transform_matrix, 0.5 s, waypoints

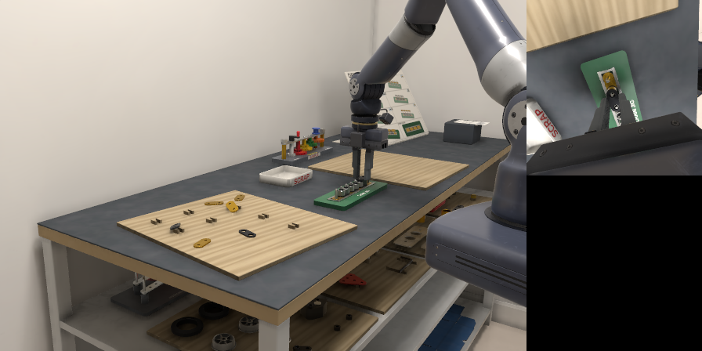R 553 -82 46, 0 0 -100, -95 -33 0, 19. Base. Camera -371 875 381, 79 -56 -25, -57 -82 1
matrix: 0.326 -0.945 -0.001 0.553 -0.945 -0.326 0.000 -0.082 0.000 0.001 -1.000 0.046; gripper: 0.019
base: 0.000 0.000 0.000

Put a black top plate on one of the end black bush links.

matrix: 0.326 -0.945 0.003 0.552 -0.945 -0.326 -0.002 -0.081 0.003 -0.002 -1.000 0.045; gripper: 0.034
base: 0.000 0.001 0.000
